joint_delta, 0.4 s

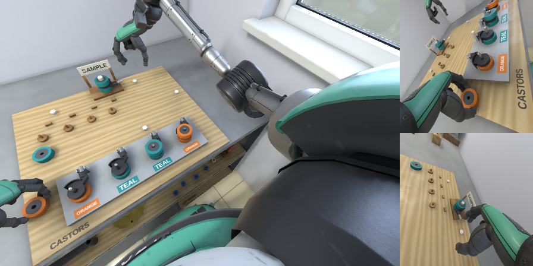R joints 64 21 -26 64 58 -82 -35, 659 -171 155, 1 0 -100, 64 77 1, 60, tips 15 9 125, 24 84 126, 6 84 125, -10 40 66, -21 39 59. L joints 21 84 -39 124 80 -37 -15, 391 238 32, -1 -1 -100, -65 76 0, 44, tips 15 -15 124, 24 -75 125, 6 -74 125, -10 -40 65, -21 -39 59. Torso joints 240. Base. Camera 116 -44 498, 41 -37 -84, -57 -82 8

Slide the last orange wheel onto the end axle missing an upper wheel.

R502499500498500500500501t500500500i500500500m500500500r500500500l501500500 L546506540538584418441483t501481497i499509499m500509498r500500495l501500496 B500500500
